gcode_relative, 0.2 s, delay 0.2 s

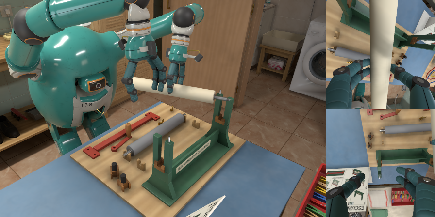R 609 -94 339, 16 1 -99, -9 100 -1, 70, tips 0 -44 145, 12 43 147, -12 43 147. L 526 95 248, 15 -31 -94, 40 -85 35, 39, tips 0 28 145, 12 -28 147, -12 -28 147. Base. Camera 1088 -497 671, -61 59 -53, 69 73 3

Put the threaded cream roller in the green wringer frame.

T1 G91 G1 X0.0 Y0.0 Z0.0 A0.0 B0.0 C0.0 S70.2
T2 G91 G1 X9.2 Y-5.9 Z6.2 A-0.6 B-0.2 C15.0 S23.0
